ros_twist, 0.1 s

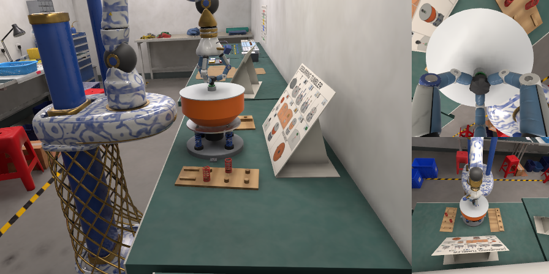R 375 -14 251, 0 0 -100, -97 -23 0, 30, tips 0 -24 131, 20 11 131, -19 11 132. Base. Camera 449 -1066 506, -9 91 -40, 100 7 -6

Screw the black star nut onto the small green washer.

twist: {linear: {x: 0.000, y: 0.000, z: 0.000}, angular: {x: 0.00, y: 0.00, z: 0.20}}
gripper: {position: 0.015}
thumb: {thumb_x: 0.000, thumb_y: -0.029, thumb_z: 0.011}
index: {index_x: 0.047, index_y: 0.027, index_z: 0.030}
middle: {middle_x: -0.041, middle_y: 0.022, middle_z: 0.024}
cmd_vel: {linear: {x: 0.000, y: 0.000}, angular: {z: 0.00}}
